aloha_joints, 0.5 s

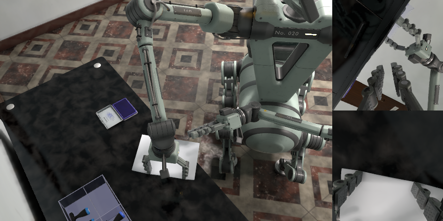R joints -47 134 20 95 121 -56 22, 548 -371 7, 0 0 -100, -1 -100 0, 104. L joints 60 4 -110 108 -47 -58 -118, 404 -295 42, 57 -82 8, 58 46 67, 18. Torso joints 35. Camera 1012 -236 920, -61 -16 -77, -18 98 -6
[1.042, 0.069, -1.927, 1.878, -0.824, -1.018, -2.062, 0.16, -0.817, 2.347, 0.355, 1.656, 2.119, -0.985, 0.386, 0.90, 0.035]

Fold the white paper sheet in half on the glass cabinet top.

[0.712, 0.122, -1.738, 1.828, -1.109, -1.072, -1.205, 0.16, -0.785, 2.368, 0.295, 1.682, 2.152, -0.945, 0.963, 0.90, 0.035]
